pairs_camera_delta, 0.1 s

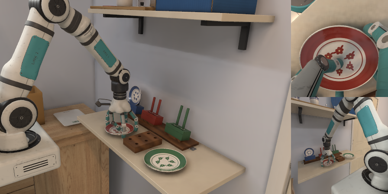R -121 145 1185, -4 95 32, 80 -16 58, 84, tips 0 -2 143, 69 -22 148, 43 60 147, -43 60 147, -68 -22 148. Base. Camera 534, 4 -95 -32

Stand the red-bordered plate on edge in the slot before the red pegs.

position x=+0 y=+0 z=+0 grip=-6 thumb thumb_x=+0 thumb_y=-5 thumb_z=+4 index index_x=-7 index_y=+2 index_z=+0 middle middle_x=-3 middle_y=-5 middle_z=+0 ring ring_x=+4 ring_y=-5 ring_z=+0 little little_x=+5 little_y=+2 little_z=+0
